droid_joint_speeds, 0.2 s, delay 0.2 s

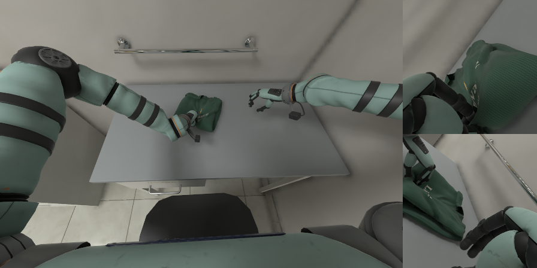R joints 68 88 -75 115 105 -25 -6, 492 -243 323, 14 16 -98, 65 73 21, 22, tips 13 22 104, 17 56 105, 3 56 105. L joints 101 31 -121 105 29 -62 141, 506 5 209, 23 -9 -97, -90 37 -24, 0, tips 12 -29 105, 18 -42 105, 2 -42 106. Torso joints 232. Base. Head -3 52. Camera 138 -6 731, 50 -3 -86, -5 -100 1

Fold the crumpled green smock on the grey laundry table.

[-0.05, -0.03, 0.08, -0.05, 0.29, -0.08, -0.32, 0.73, 0.000, 0.000, 0.000, 0.000, 0.000, 0.000, 0.000, 0.000, 0.000, -0.01, 0.17, -0.04, 0.21, -0.32, 0.13, -0.10, 1.00, 0.000, 0.000, 0.000, 0.000, 0.000, 0.000, 0.000, 0.000, 0.000, 0.000, 0.000, 0.000, 0.00, 0.00, 0.00]
